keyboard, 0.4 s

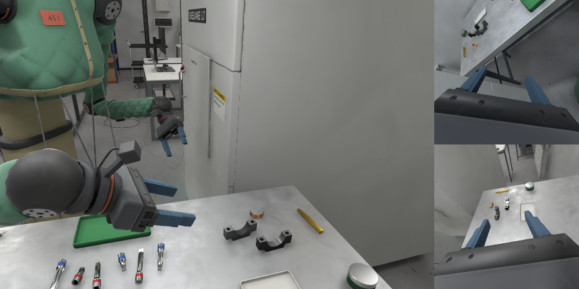R -63 304 398, 75 49 45, 48 7 -88, 75. L -147 463 961, 37 58 -73, -70 69 18, 82. Camera 1412, 1 42 91, 100 -3 0

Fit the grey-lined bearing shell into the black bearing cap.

R> d45 f52 w34 k1 e2 j1 x13 L> d58 r19 s64 i12 l10 x9
